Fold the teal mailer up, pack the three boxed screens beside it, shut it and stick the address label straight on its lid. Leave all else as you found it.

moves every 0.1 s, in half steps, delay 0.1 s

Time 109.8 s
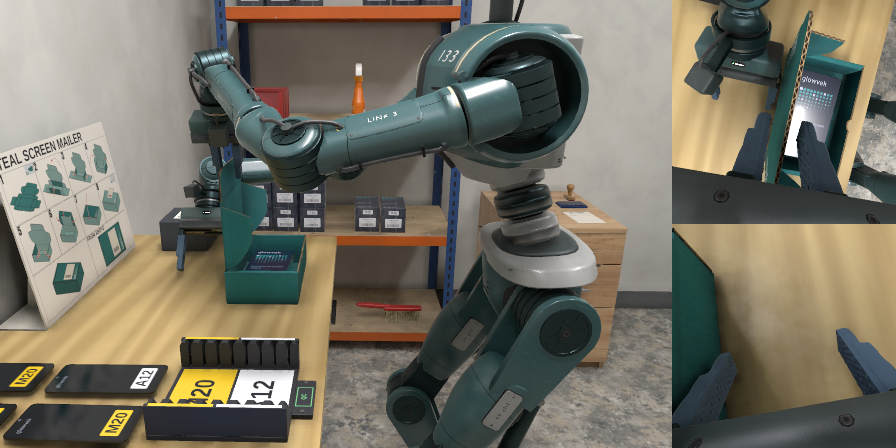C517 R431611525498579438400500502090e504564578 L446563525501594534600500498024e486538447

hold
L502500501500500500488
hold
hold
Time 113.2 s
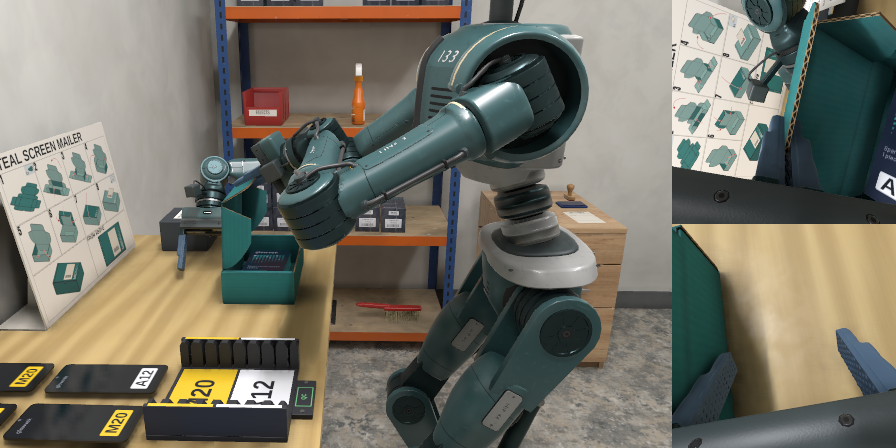C517 R431611525498579438400500502089e504564578 L450565524416541536543590499002e494552430

L502502501501500538500
L500502500501500538500
L500502500501500538500
L501502498501500538500
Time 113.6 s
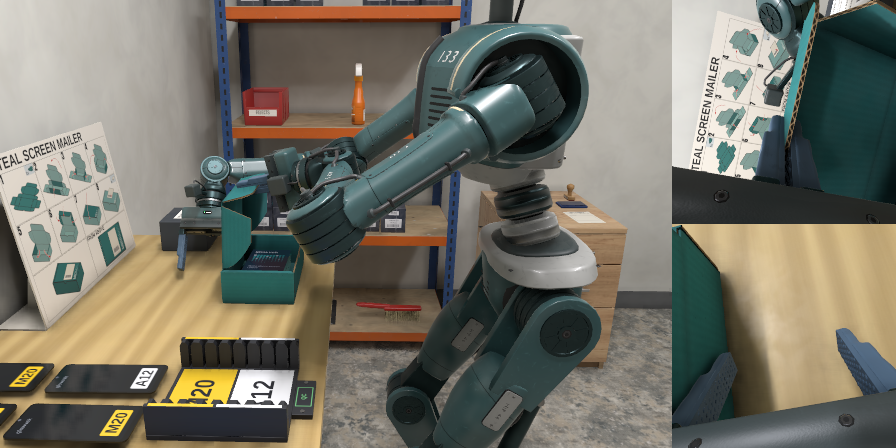C517 R431611525498579438400500502089e504564578 L451566525408516536517598500002e497557430

L501502498501500538500e507512503
L500502500500498535500
L500502500500498535500
L500502500500500535500
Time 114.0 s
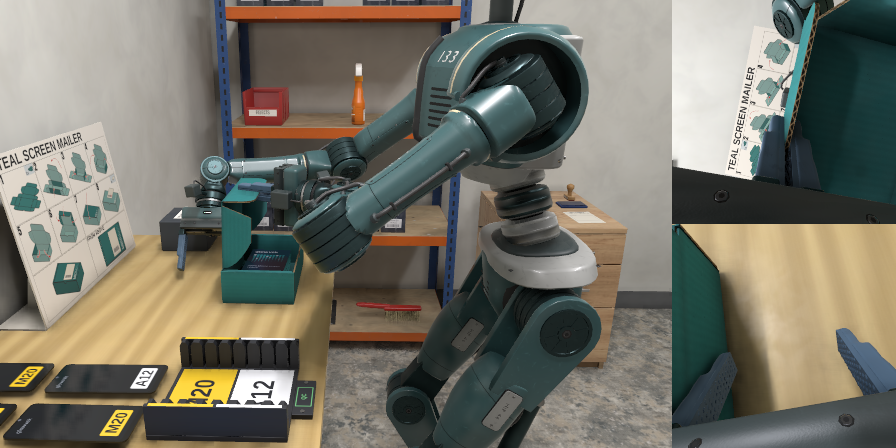C517 R431611525498579438400500502089e505564578 L451567524407495536494600500002e498559430

L500500500500500524500
hold
hold
L500498500501500498510
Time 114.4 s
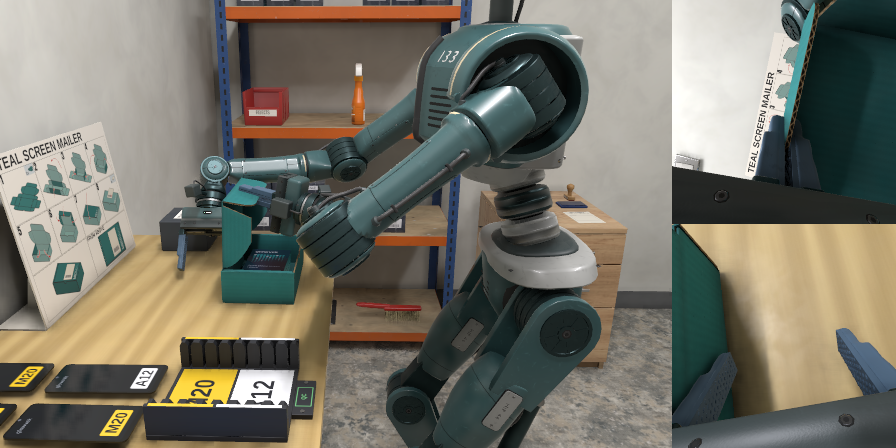C517 R431611525498579438400500502090e505564578 L451567524408482536481598500002e499561431

L503496499500500485506
L506496501499500471505
L507498499498500464500e492486494
L509496500499500462509
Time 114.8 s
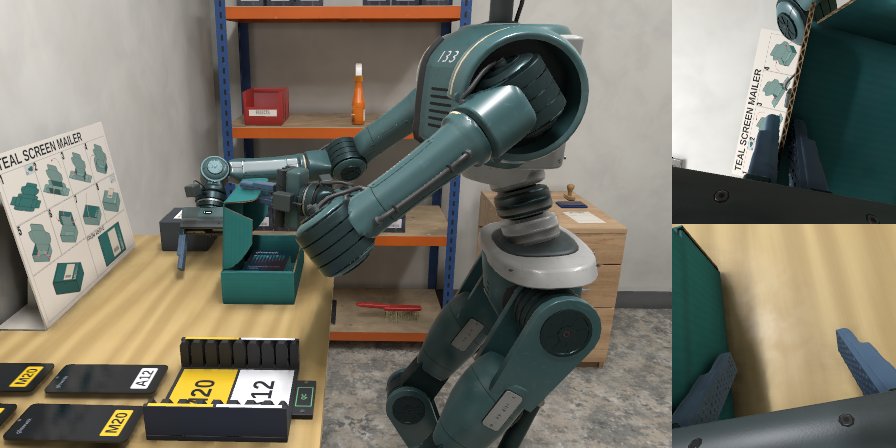C517 R431611525498579438400500502090e504564578 L452566524407496536496600500014e499561430

L511492500499500462500
L515488500499500462505
L518484499498500464500
L522482501499500462506
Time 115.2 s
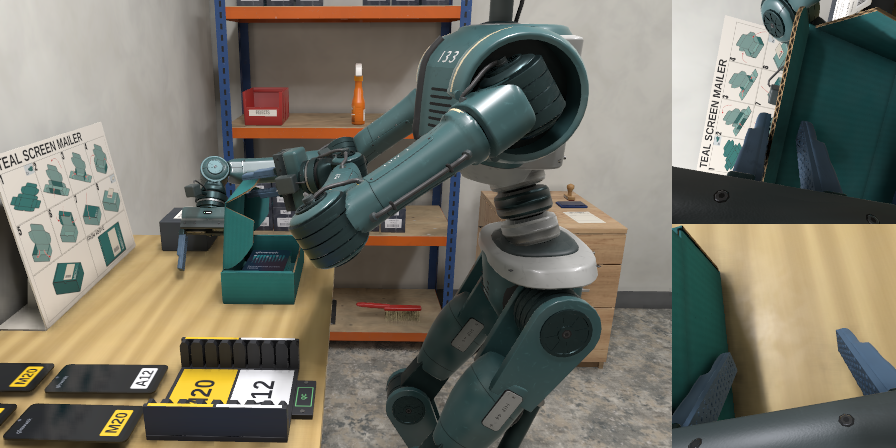C517 R431611525498579438400500502090e504564578 L455564524410525536527596499024e496557430

L522482501499500462500e484478511
L520480500499500462503
L515474500499500462500
L513472501498500464500
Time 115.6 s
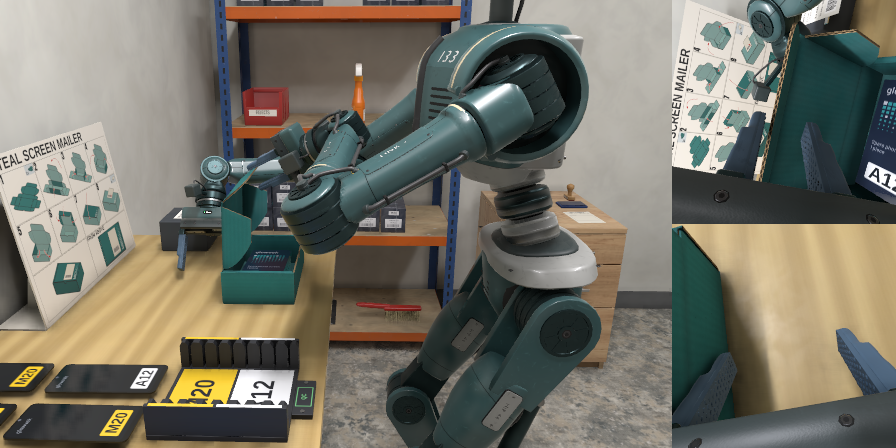C517 R431611525498579438400500502090e504564578 L459560524419547536550587499033e494553432

L508472501496498463500
L503474499494494465504
L496476498491492466500
L493480501491492466500
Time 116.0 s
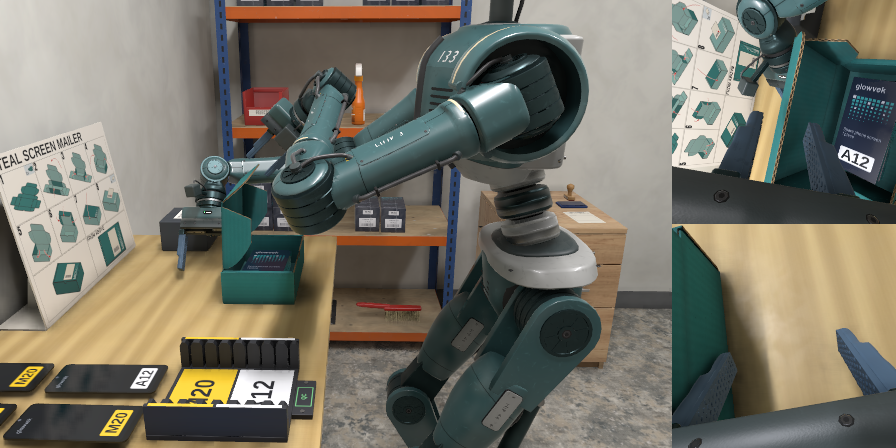C517 R431611525498579438400500502090e504564578 L461554524434568532571570498037e490548437

L491482500489492465500
L489484500488492467500e483454530
L487492501488494467500e481438520
L485498500486494468500e482432512
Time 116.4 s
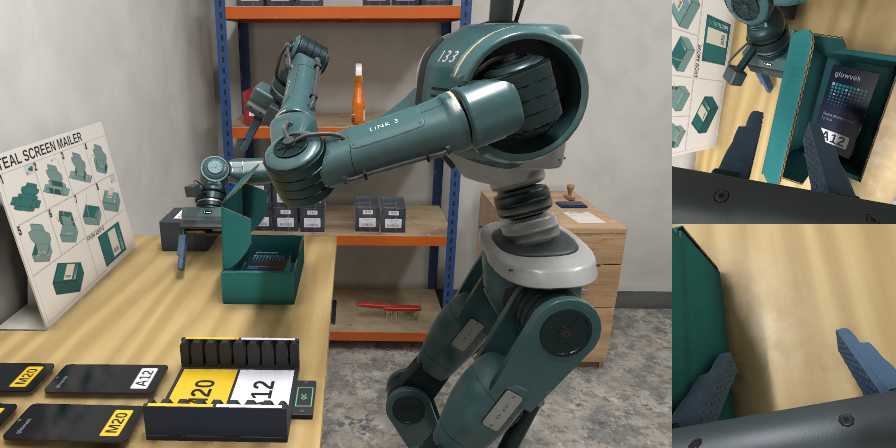C517 R431611525498579438400500502090e504564578 L458550524453585523587549498037e487541445

L483504499486496468500e486434513
L480508500485496465497e490436518
L480510500485496465500e494442530
L478508499486496468500e498452536
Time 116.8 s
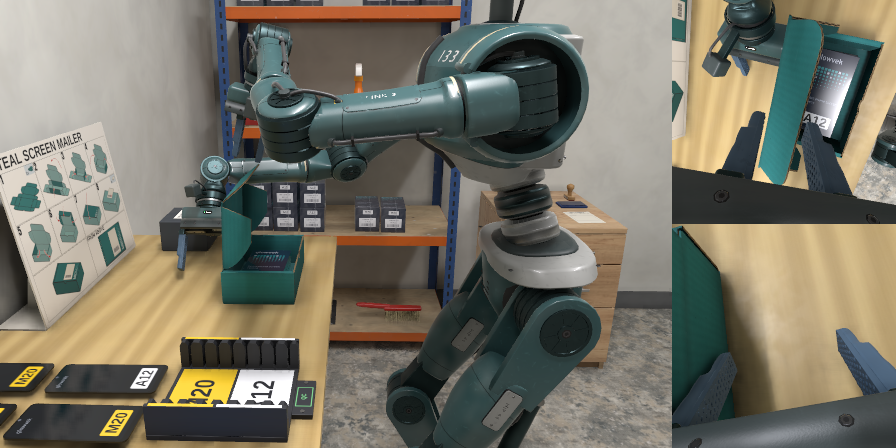C517 R431611525498579438400500502090e504564578 L455551524476597511597524497034e484526449

L480508500486496468500e502458540
L480506500487496470500e505466550
L487504501491498481500e505484535
hold
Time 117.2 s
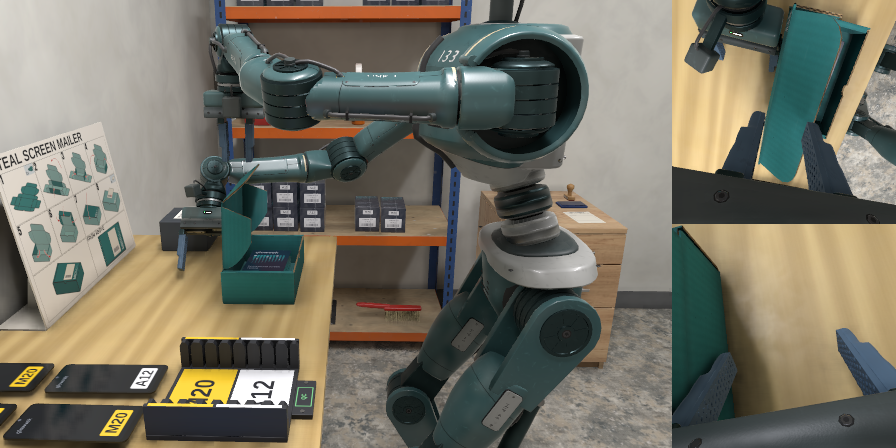C517 R431611525498579438400500502090e504564578 L450553525500600500600500498034e484516460

hold
hold
R497500501 L497512501500500500504
R494500499 L497524501
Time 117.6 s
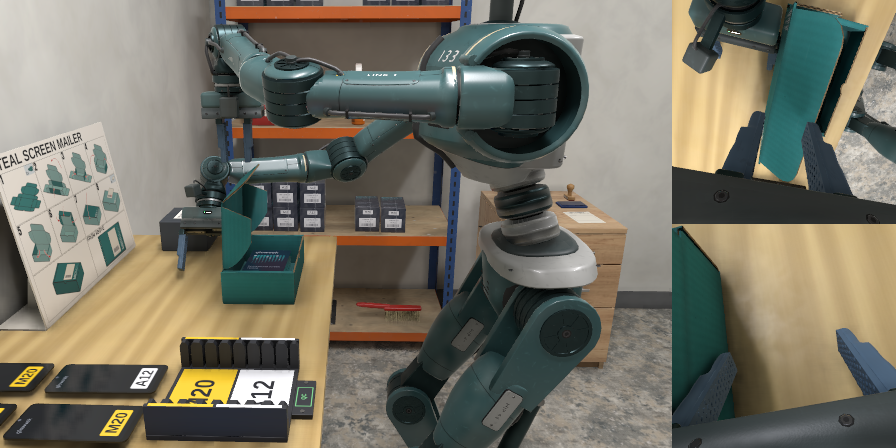C517 R431611525498579438400500502090e504564578 L450553525500600500600500498034e484516460

L498526499
L501526498499500502508
L511534500
L520542500500500500505
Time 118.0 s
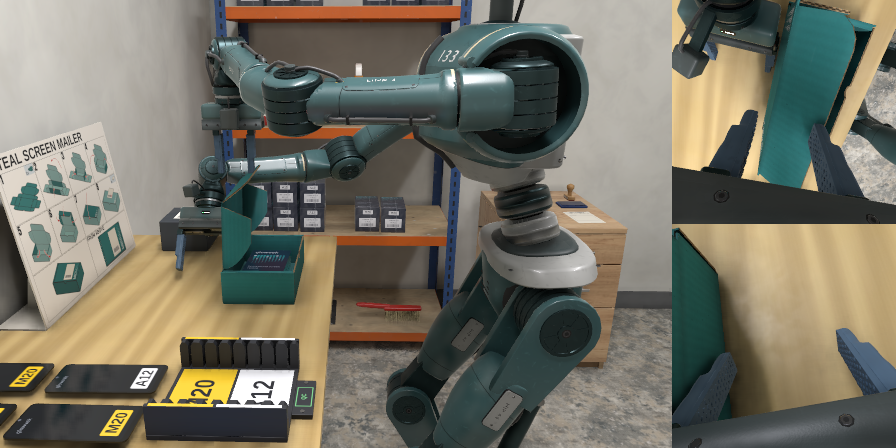C517 R430611524498579438400500502090e504563578 L451560524500600499600500498046e484521459

R499502502 L522548499
L524550500
L526548500
L529546499502500501494
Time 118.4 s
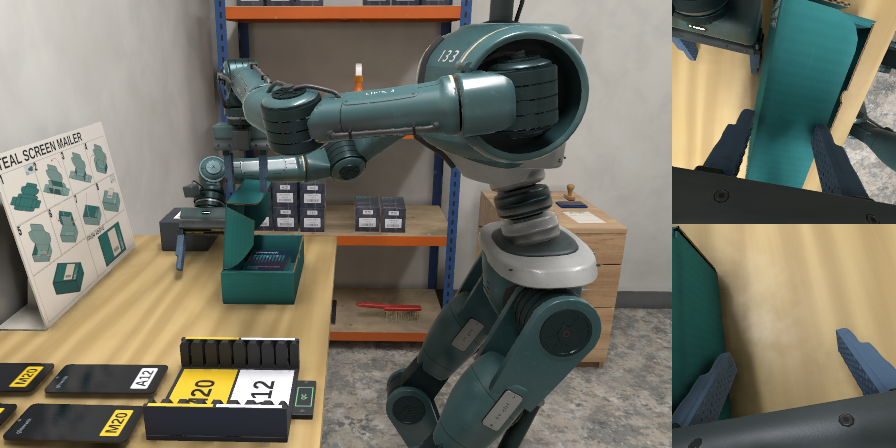C517 R430611525498579438400500502090e504563578 L456569524500600500600500498051e484526457

L529546499500500504500
L531544498500500509493e502522481
L529544497500500515500e502520481
L525542498499500522497e502518479
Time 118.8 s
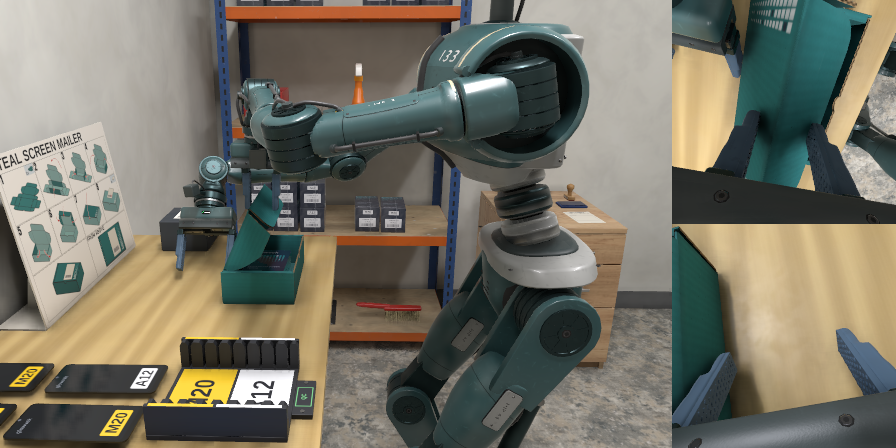C517 R430611525498579438400500502090e504563578 L463579524493600501600507498042e485532451

L519538497500500526500
L514530497500500530500
L510528498500500535500
L510530498500500535500
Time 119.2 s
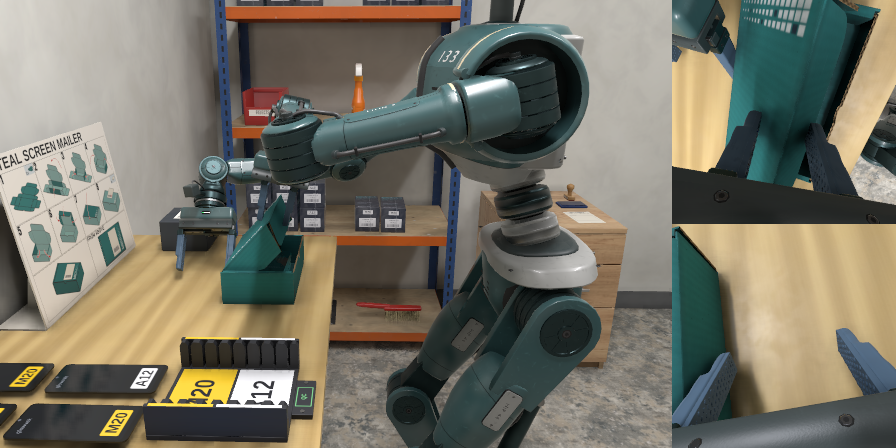C517 R430611525498579438400500502090e504563578 L467584524474597501597526498040e485535449

L512530498500500535500
L512530498500500535500
L510534498500500535500
L509534500500500530500
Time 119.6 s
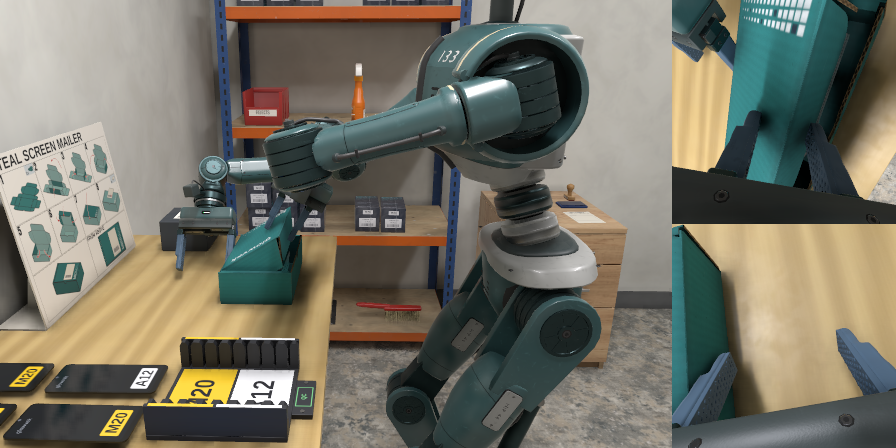C517 R430611525498579438400500502089e504563578 L469590524450586502586550498041e486537449

L504522500500500520500
L500508500
hold
hold
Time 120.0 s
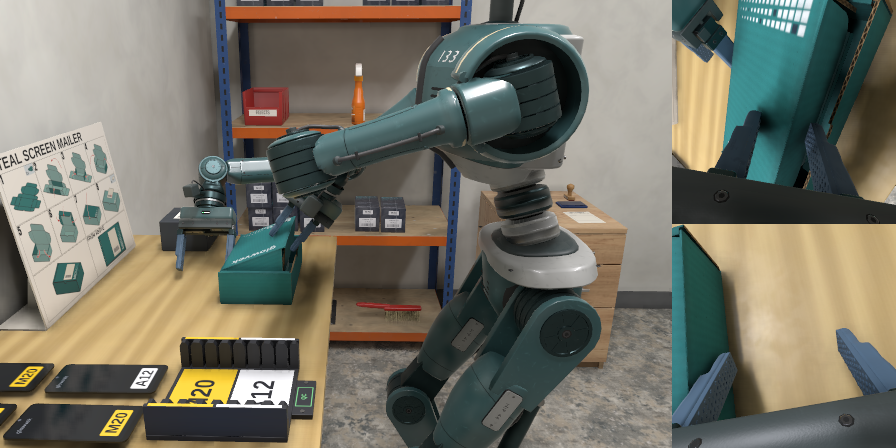C517 R430611525498579438400500502090e504563578 L471594524440580502580560498041e487540451

L503502499499500487507
L507504499499500473513
L507506499499500467500
L507506499499500467507
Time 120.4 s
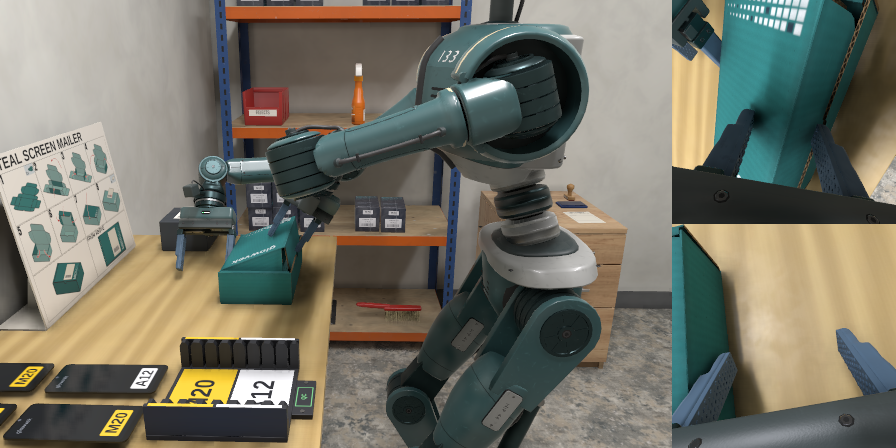C517 R430611525498579438400500502090e504563578 L472594524453588501588547498054e487540449

L512510498499500467500
L512512498499500467500
R500500500 L512516498498500464500
L509512500498500469500e501502503
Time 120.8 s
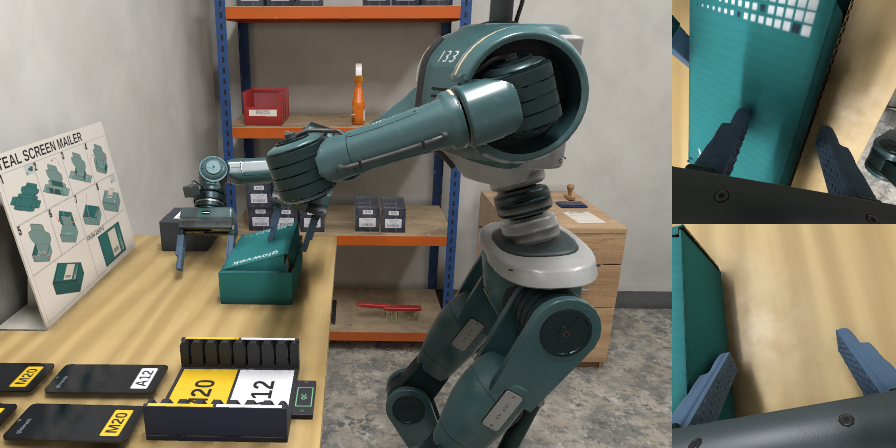C517 R430611525498579438400500502090e504563578 L473596524473596501596527498059e487541448

L506508501500500480500
hold
hold
L503510499500500496500
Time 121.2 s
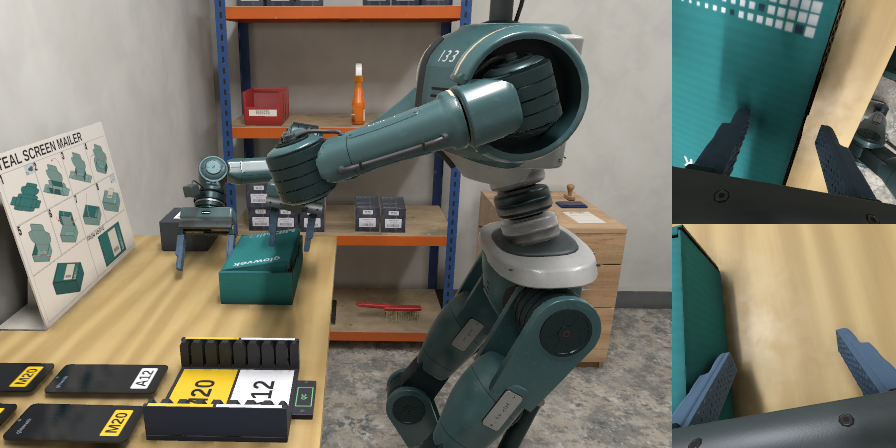C517 R430611525498579438400500502090e504563578 L474597524484599501599516498059e487542448

L504520500500500491500
L503524499500500491500
L502522501498500495500
L502514501499500497500
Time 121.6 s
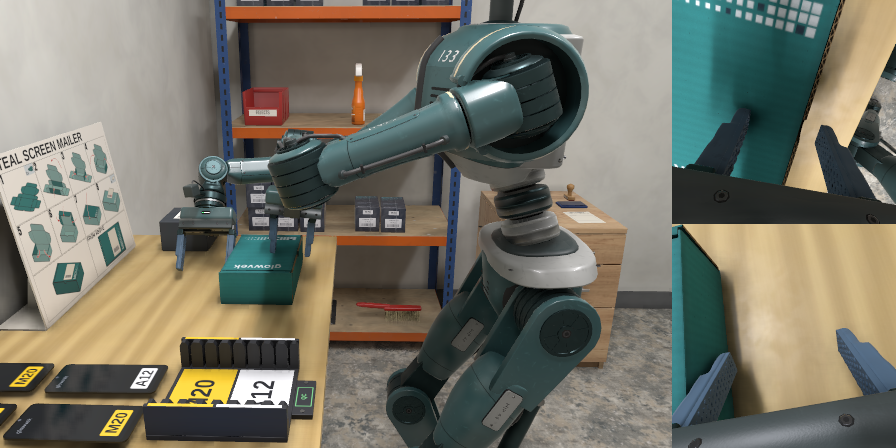C517 R430611525498579438400500502090e504563578 L475601524489599500599511498059e488544449

hold
hold
R492456499 L500478500
R486416503502500501492 L501452498499500497496
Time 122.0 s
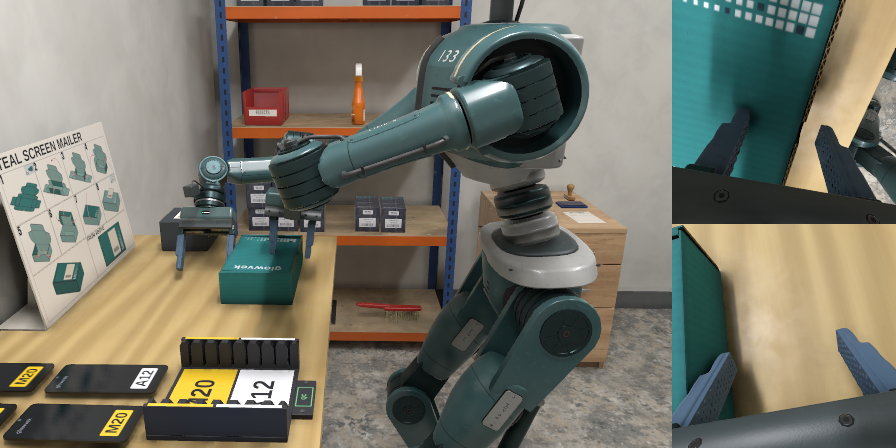C517 R430610524499579438400500502090e504563578 L475601524489599500599511498059e488544449

R497424527514502508500 L494456493500500500500
R517456551527504514488 L490478487502500501492
R525474563532504516500 L487490486504500502500
R525476563534504517492 L487492486504502500495
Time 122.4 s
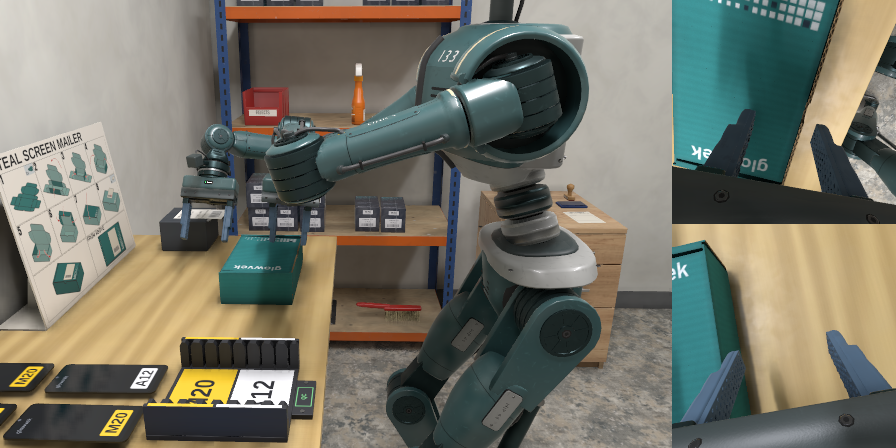C517 R432595534490587452401490504074e506561588 L473593521489599502599511498051e487541446

R523474562534504517500 L487492484
R523474562531504518493 L489492484502500501496
R521478562529506519500 L489492484502500501500
R518486558525508522497 L489492484504500502495
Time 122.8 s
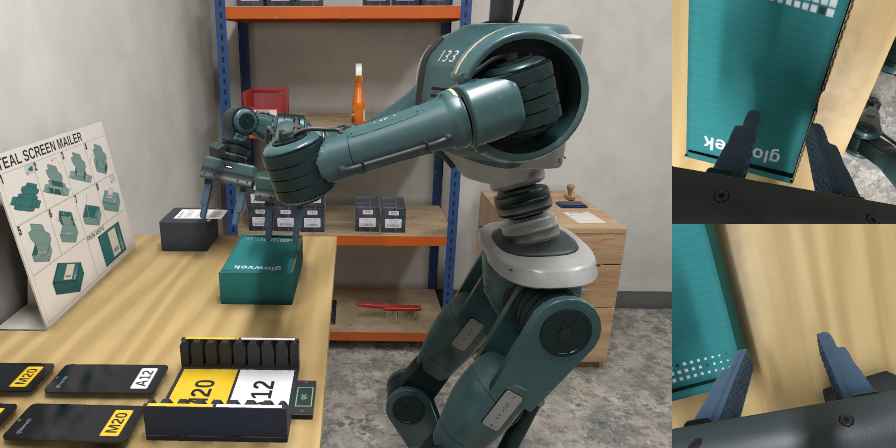C517 R436590546477593472403477504059e510559597 L471592518489599504599511497042e487540442

R512494553519510528500 L487494484
R510502548513510530497 L487494486503500499495
R510504548512512533500 L488492486503500499500
R508504547512512533497 L489492484504500502496
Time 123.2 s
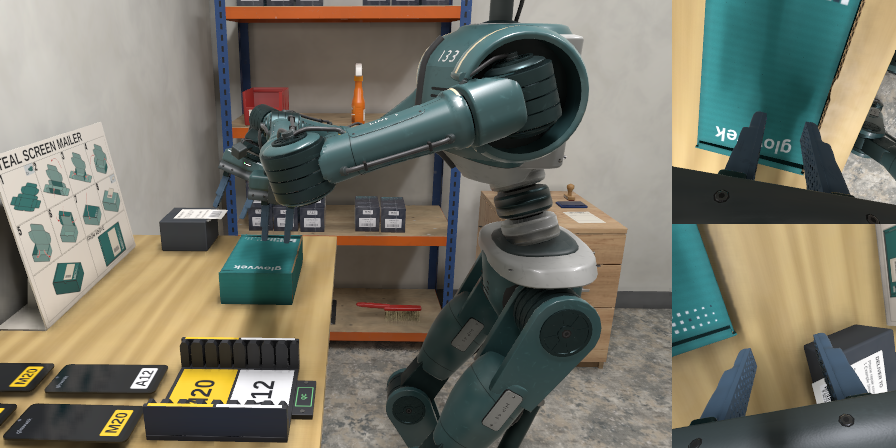C517 R439589559452587489412453508052e522560610 L468590515489599506599512498032e487539437

R508504547512512533500 L489492484
R508504547512512533496 L487494484502500501495
R508504547511514535500 L487494484503500499500
R508504547509514534497 L489492484504500500496
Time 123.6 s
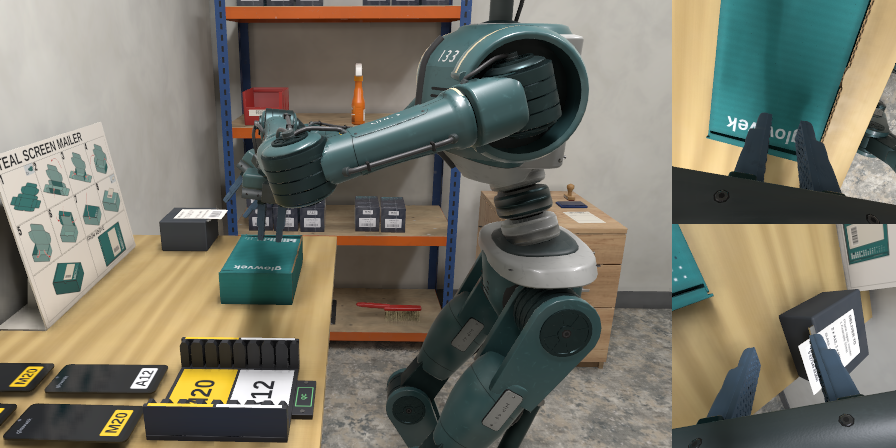C517 R440590568434575501426434510045e531561616 L466588512488599508599512498023e487539434

R508504547510512533500 L488492486
R508504547512512533497 L489492484502502501495
R505506544511510535500 L489492484502502501500
R502506536509506534497 L489492484502500501496
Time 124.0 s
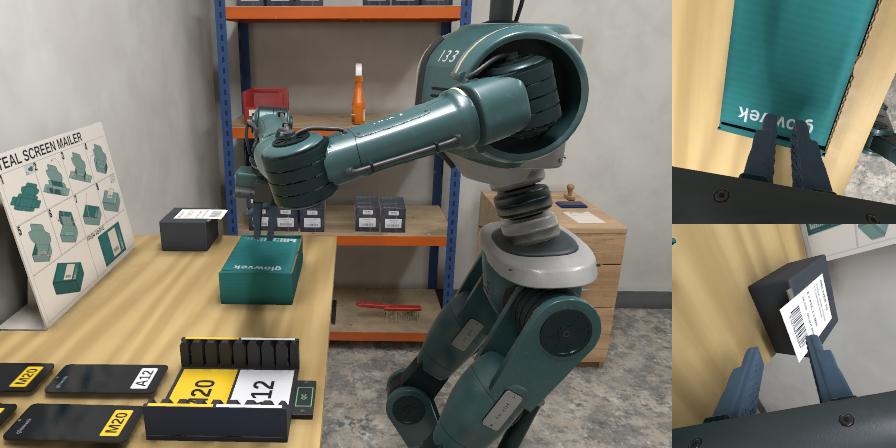C517 R442591578417555513446417511039e543562620 L463587508488599510599513497014e488538430

R496508520506498535500 L487492486504500502500
R488512508506492537497 L487492486
R487514501504488537500e531526485 L489494484503500499500
R485514500504486537497 L489494484503500499490
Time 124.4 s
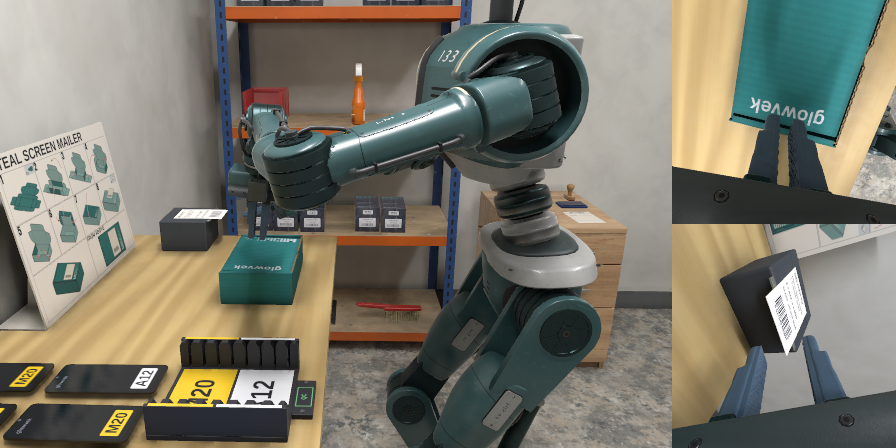C517 R441593582406530512470405506033e552566620 L461585505487598512599514497010e488537426

R485512500505486535500 L489492484502500501500
R487512499505488533500 L488492486502500501500e503490484
R494508499504492521500 L493496491502500501500e500488489
R498504499501496507500 L497500497e501496494
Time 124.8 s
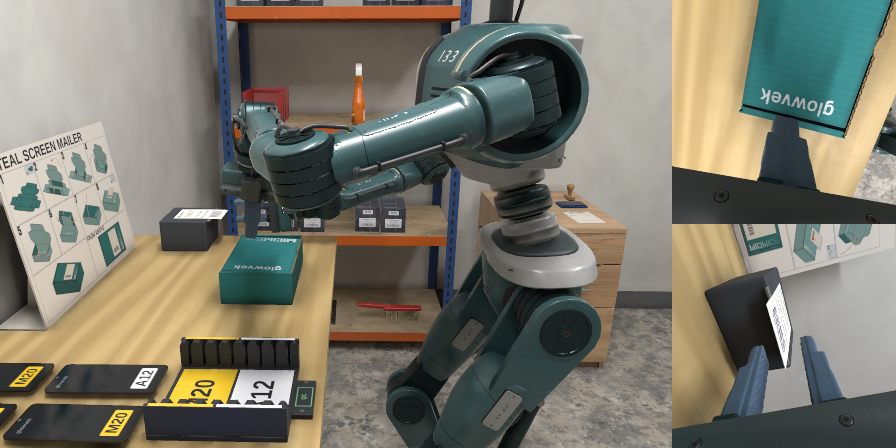C517 R438596582400506503494400501030e559575611 L458583502487598514599514497000e489535423

R500498500
L500500500
hold
hold
R480500502500500500495
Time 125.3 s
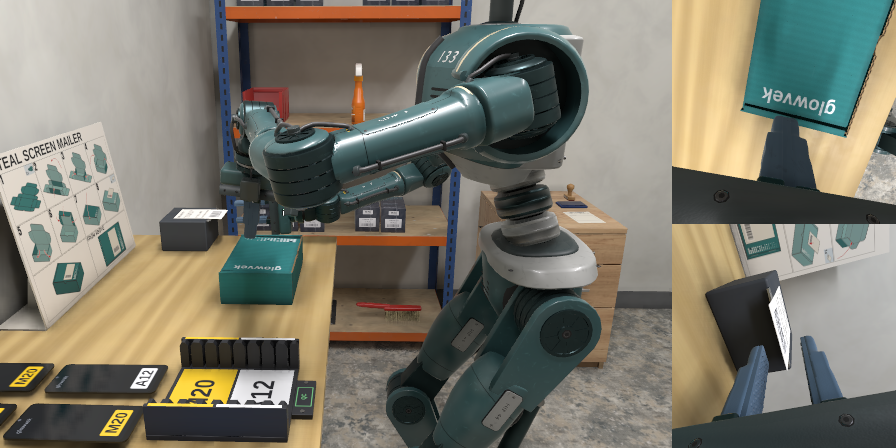C517 R438596582400505503495400501030e559575611 L458583502487598514599514497000e489536423

R460502502500500500490
R452504501
R458504501
R475500502
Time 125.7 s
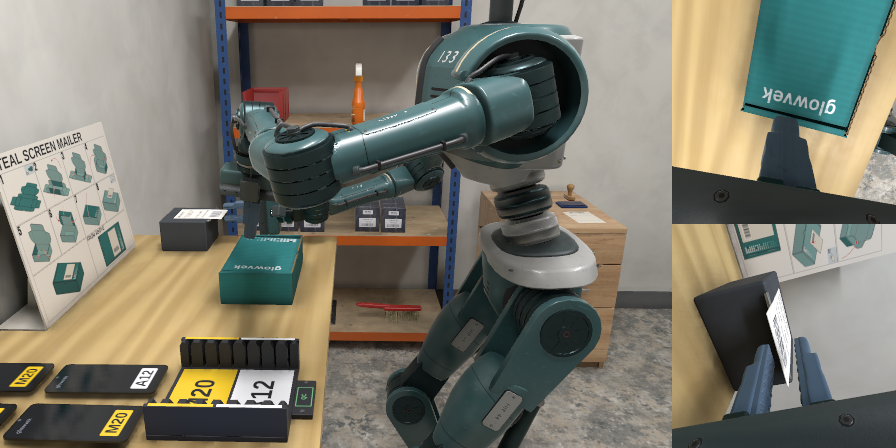C517 R430597582400505503495400501020e554577609 L458583502487598514599514498000e489536423

hold
hold
R500500500500500500490
hold
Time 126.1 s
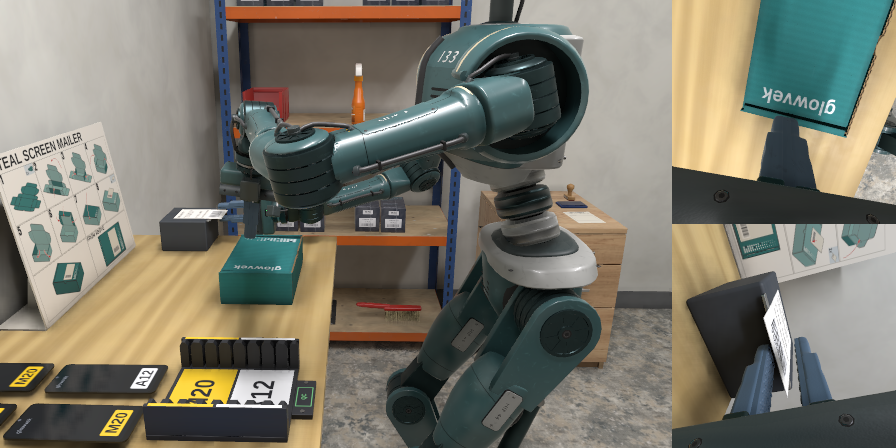C517 R428597582400505503495400501020e552577607 L458583502487598514599514498000e489536423

hold
hold
R500500500500500500490
hold
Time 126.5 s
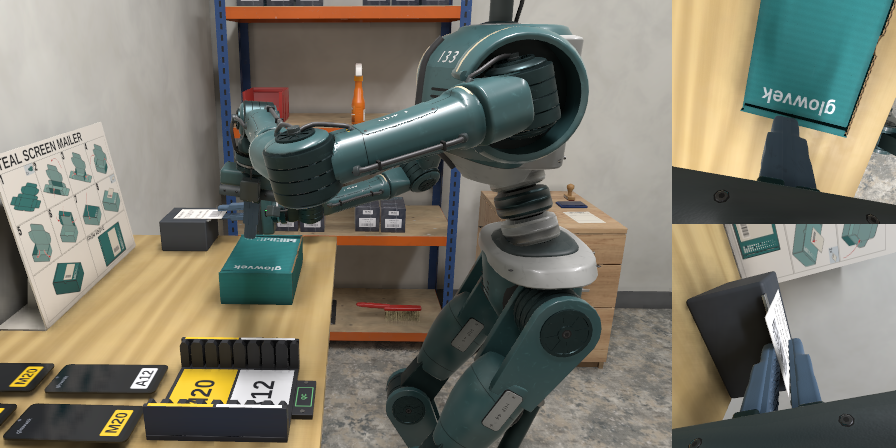C517 R428597582400505503495400501006e551578607 L458583502487598514599514498000e489536423

hold
hold
hold
hold
R520482498
